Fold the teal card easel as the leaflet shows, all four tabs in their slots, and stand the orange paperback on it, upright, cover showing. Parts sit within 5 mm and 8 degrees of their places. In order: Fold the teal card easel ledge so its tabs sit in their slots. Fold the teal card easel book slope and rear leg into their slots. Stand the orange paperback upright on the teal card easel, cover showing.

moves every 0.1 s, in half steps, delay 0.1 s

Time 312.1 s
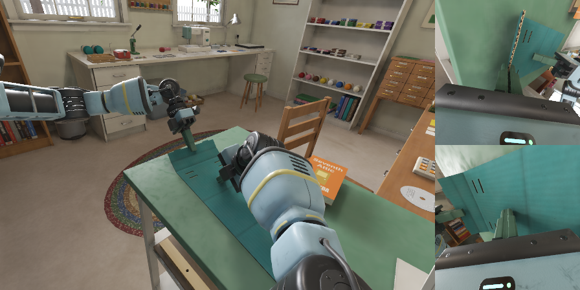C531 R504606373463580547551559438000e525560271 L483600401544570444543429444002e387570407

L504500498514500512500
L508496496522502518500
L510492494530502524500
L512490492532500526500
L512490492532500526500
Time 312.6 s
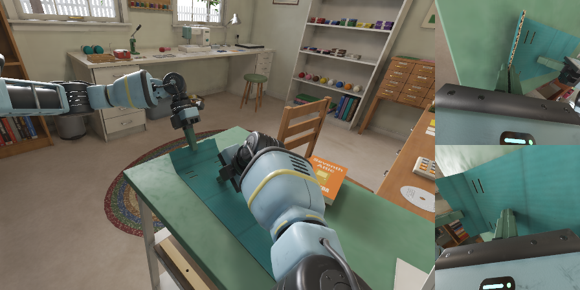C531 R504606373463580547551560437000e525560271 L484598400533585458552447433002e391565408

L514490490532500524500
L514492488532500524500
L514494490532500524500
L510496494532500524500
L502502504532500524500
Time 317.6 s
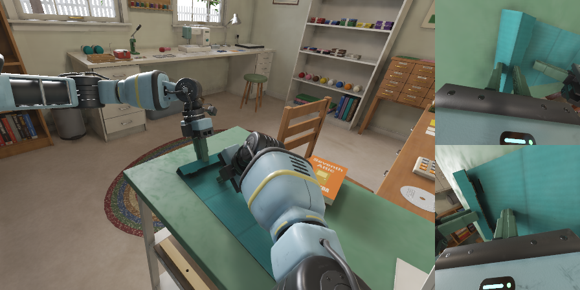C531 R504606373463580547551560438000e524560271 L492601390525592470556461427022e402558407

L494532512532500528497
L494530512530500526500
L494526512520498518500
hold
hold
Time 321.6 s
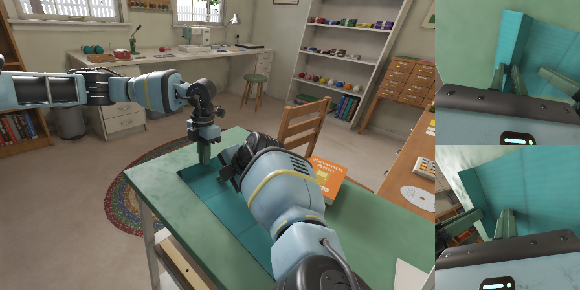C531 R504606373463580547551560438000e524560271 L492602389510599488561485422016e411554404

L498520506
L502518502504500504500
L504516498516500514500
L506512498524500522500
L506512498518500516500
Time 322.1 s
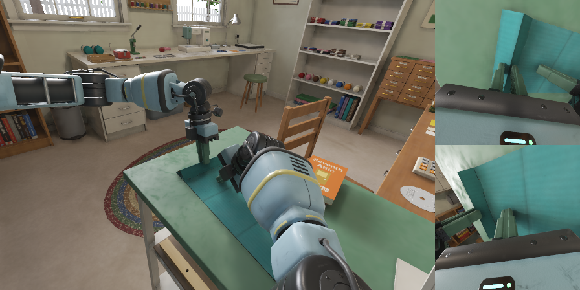C531 R504606373464580547551559438000e525560271 L492602389512598486560482422014e410554405

hold
hold
L502504504
hold
hold
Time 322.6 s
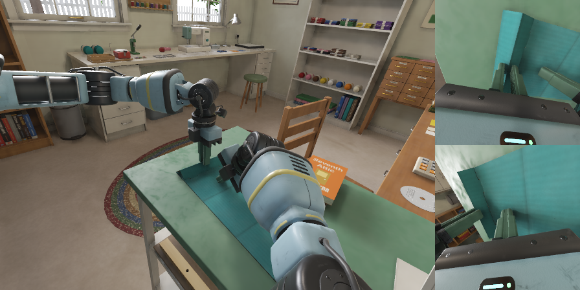C531 R504606373463580547551559438000e524560271 L493602389506600494561492421013e414552403

L502508506502500502514
hold
L502504502498500500497
L502502500498500500491
L502504502
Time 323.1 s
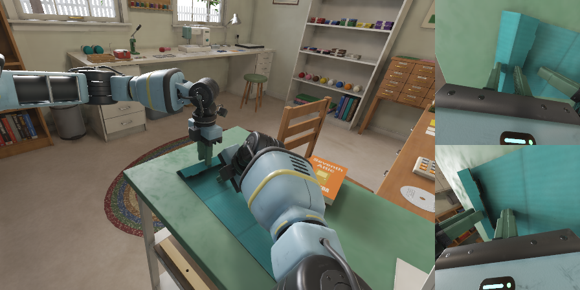C531 R504606373463580547550560438000e525560271 L493601389506600493561491421025e414552403

L502508504502500500495
hold
L502502504498500502500
L502502502498500502500
hold
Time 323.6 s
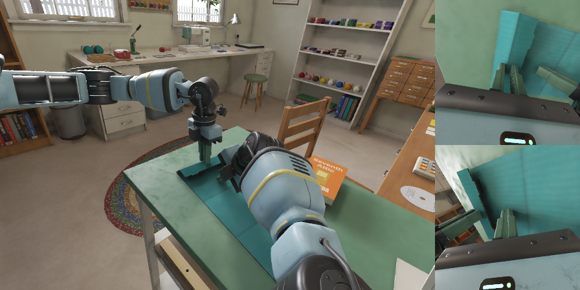C531 R504606373463580547551560438000e524560271 L493601388506600493561490421012e414552403

L502506502
L502506502500500500539
hold
hold
hold
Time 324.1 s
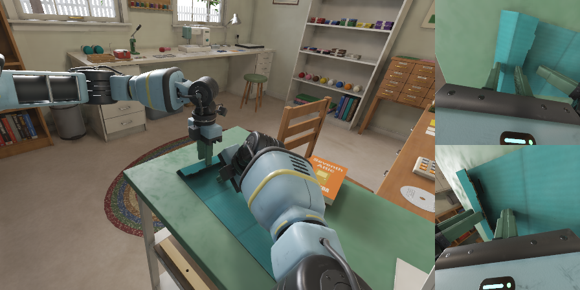C531 R504606373463580547551560438000e525560271 L493601388506600493561490421035e414552404

hold
hold
L492514516502500504500
L482518526502500504520
L482498526494498496500
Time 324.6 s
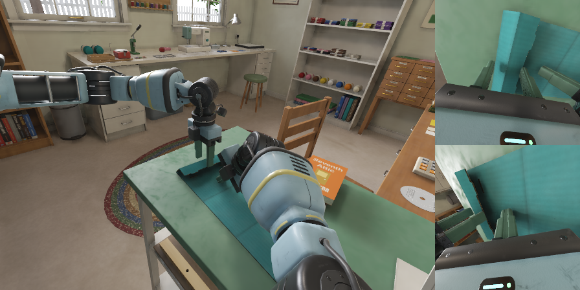C531 R504606373463580547550560438000e524560271 L492602390505600493561492421051e414552404

L486470522484498488505
L484450524478500482500
L482450528476500480491
L484474526474500480500
L490502518472502480491
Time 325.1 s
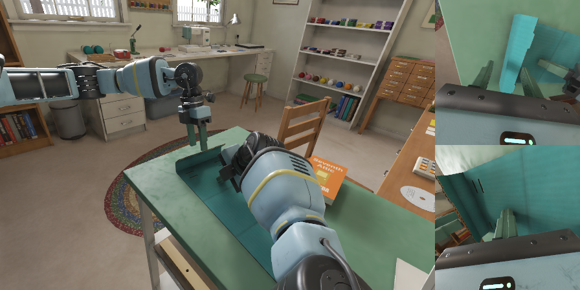C531 R504606373463580547551560438000e525560271 L487592396519595476559470425055e402551409

L496520512472500480500
L504526502474500480491
L518526480478500482500
L534522462486500488493
L540520456496500498500
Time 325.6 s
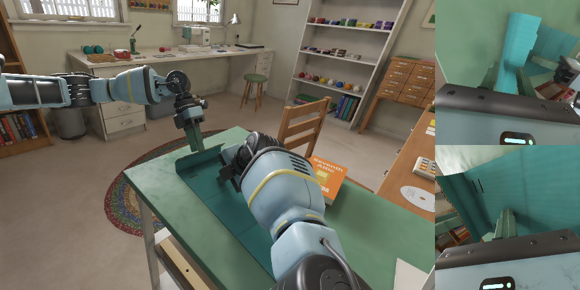C531 R504606373463580547551559437000e525560271 L488596395535582456551443435031e393559409

L536520460504500504500
L518516484512500508500
L500514506514500512500
L492516516516500514500
L490520518516500514500
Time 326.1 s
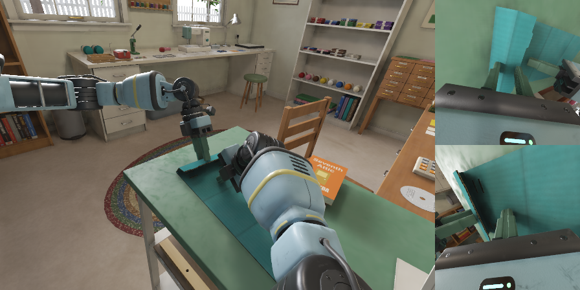C531 R504606373463580547551560438000e524560271 L492600389530588462554452431030e399560407

L492522514512500512500
L494520514508500508500
L494518512506500506500
L496514512504500504491
hold
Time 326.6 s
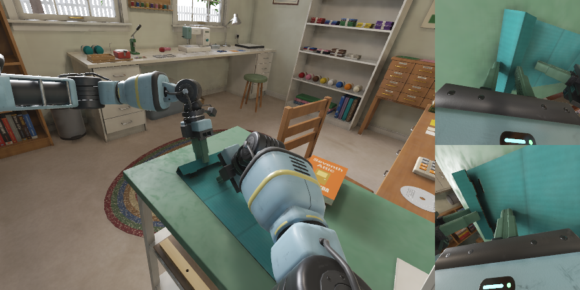C531 R504606373463580547551560438000e524560271 L491602390525592469556461427031e401558407

hold
L496512510502498502495
hold
hold
L500514506508500508500
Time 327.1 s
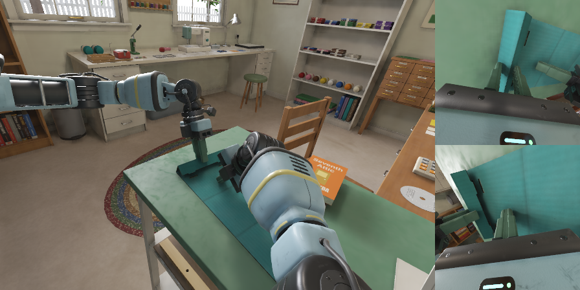C531 R504606373463580547551560438000e524560271 L491602391525592470556461427023e401558407

L500516506520500518500
L502520504528500526500
L502520506532498528500
L500518506524498520500
L498520508512500510500
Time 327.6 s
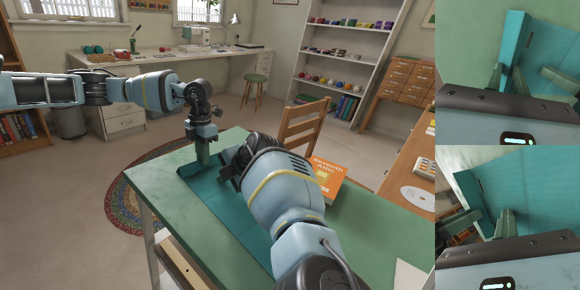C531 R504606373463580547551560438000e524560271 L491603390509599489561486422022e409554405

L498520508
hold
hold
L496520512488498494500
L494520514478500486500
L498516508486500490500
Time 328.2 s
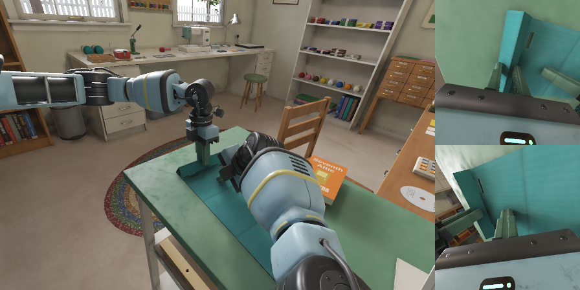C531 R504606373463580547551560438000e524560271 L491603390510599488560484422023e410554405

L502512502502500502500
L506510498516498514500
L506508498524500520500
L506508498518500514500
hold
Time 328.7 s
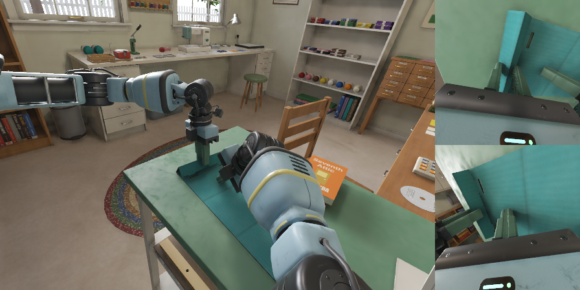C531 R504606373463580547551559438000e524560271 L491603390508599491561488422023e411553404

L502508502500500502500
hold
L502508502498500500493
L500512504492500494500
L498514508486500490500
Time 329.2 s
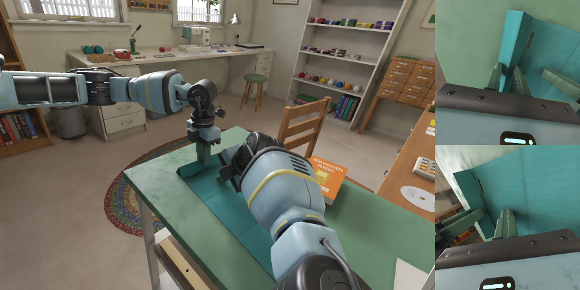C531 R504606373463580547551560438000e524560271 L492603390505600494561492421023e413553404

L496518510482500488500
L496522510484500488500
L500520504
L506518498500500504500
L508516494512500514508
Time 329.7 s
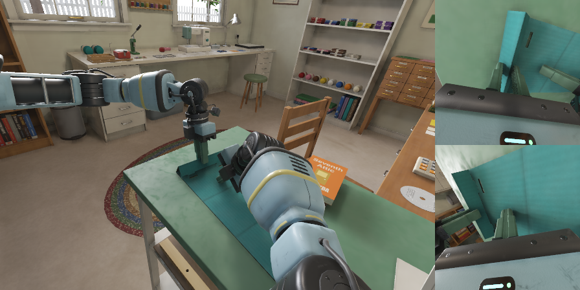C531 R504606373464580547551560438000e524560271 L491603391516597482560476423019e407555406

L508512494522500518500
L508512494516500514500
hold
L506510496
hold
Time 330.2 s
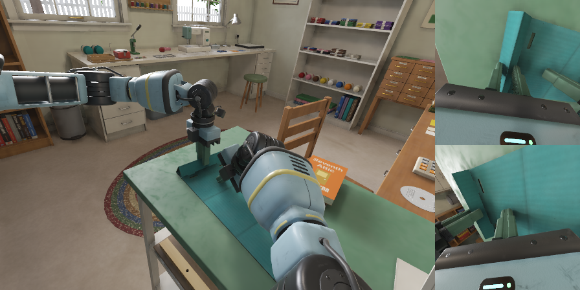C531 R504606373464580547551559437000e525560271 L491603390505600495562493422021e413553404

hold
hold
L504512500492502494492
L500516506484502488500
L496518510480500486500
L496522510482500488500
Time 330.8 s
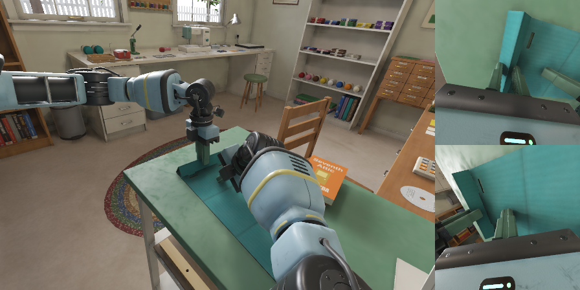C531 R504606373464580547551560438000e524560271 L491603390509599489561486422019e410554405

L500520504
L506518496502500502500
L508514494514500512500
L510512492522500518500
L510510494514500514500
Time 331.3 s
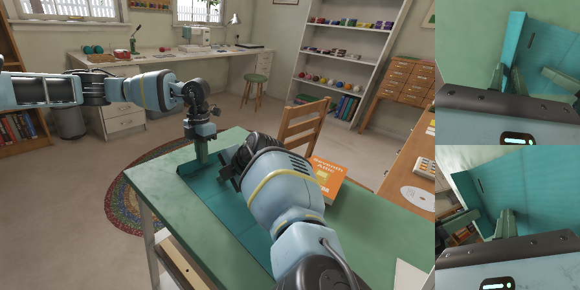C531 R504606373464580547551559437000e525560271 L491603391511599487561483422017e409554405

hold
L508508494498502498500
hold
hold
L506512496
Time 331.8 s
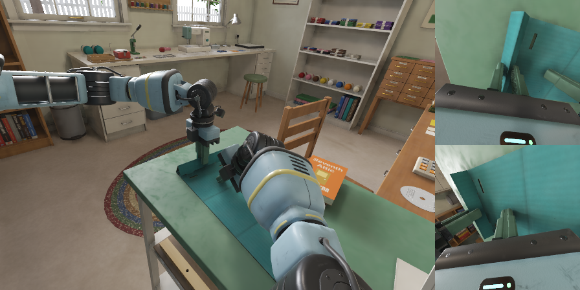C531 R504606373464580547551559437000e525560271 L491603391504600495562494422017e413552404

L506516498496502498492
hold
L506516498498500500504
L506516496498500500505
hold
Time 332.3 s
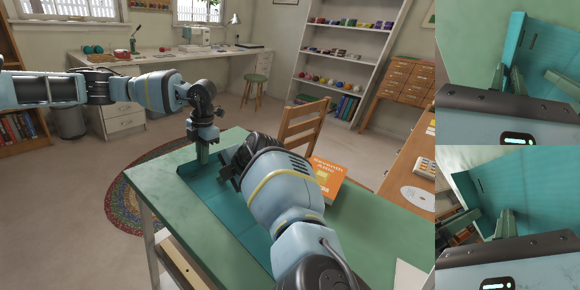C531 R504606373464580547551559437000e524560271 L491603391504600495562493421015e413552404

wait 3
R500510498 L504510498500500502492
R502482496494500498540 L502502502504500504500
R516450480490500494540
R532424458488500492540
R550414436486500488540
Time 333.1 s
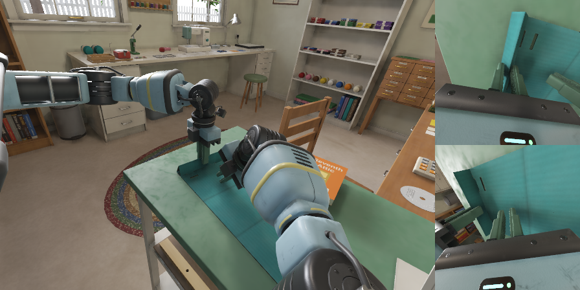C531 R505601371465583544552556435017e526556270 L491603391503600497561496421014e414552404

R565414420484500486540
R573420407482500486540 L498502500496500496500
R579430401482500488540 L498500502490500492500
R583438395482498488529 L498500502488500490500
R585448393480498486500 L498500502488500492500
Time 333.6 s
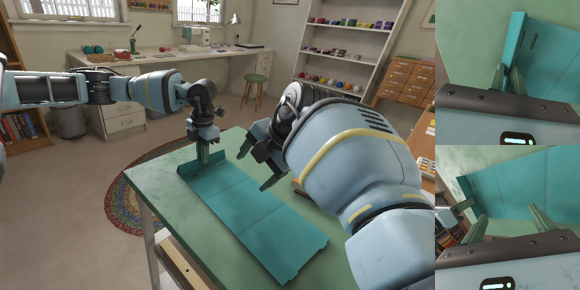C531 R523579349476592531557539428089e534540256 L491603391506600493561491422014e412553405

R589460389480500486500e514460434 L500500502488500492500
R591474385482500486500e510466430 L500500502488500490500e480504508
R591494385482500486500 L498500500488502490500
R589514389482500486500 L498500502488500490500
R577550405482500486500 L498502502488500492500
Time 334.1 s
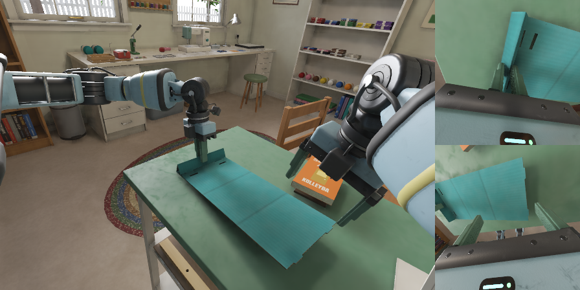C531 R547570319489598515561519423104e537531237 L490602392514597482560478423014e406554407

R560576430484500488500 L500502502490500492500
R536588460486500490500
R514580484488500490500 L500502500498500498500
R504550496492500494500
hold
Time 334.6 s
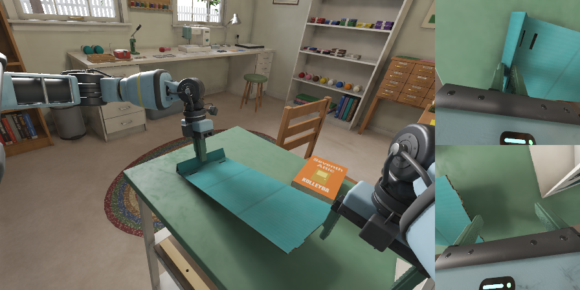C531 R560588302499600501563501422104e537537229 L490602392519595476558469425014e403556407

hold
hold
R494514510
R488524516
R486518518 L502504500506500506500
